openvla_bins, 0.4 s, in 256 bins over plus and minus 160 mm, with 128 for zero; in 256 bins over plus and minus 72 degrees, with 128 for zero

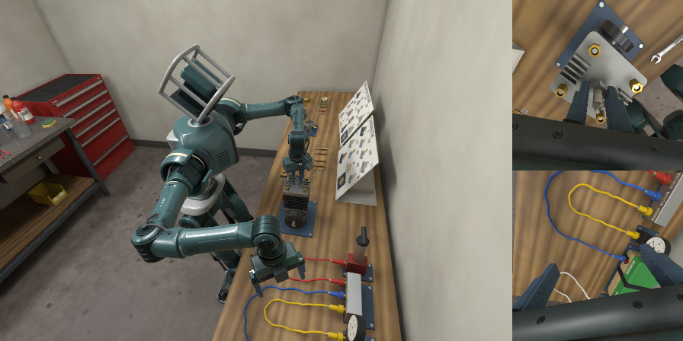R 67 300 706, 20 78 59, 93 -34 13, 110. L 175 42 1122, 10 77 63, -97 21 -11, 22. Base. Camera 992, -9 -77 -63

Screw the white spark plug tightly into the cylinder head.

128 128 128 128 128 128 255 128 126 126 128 128 128 81 128 128 128
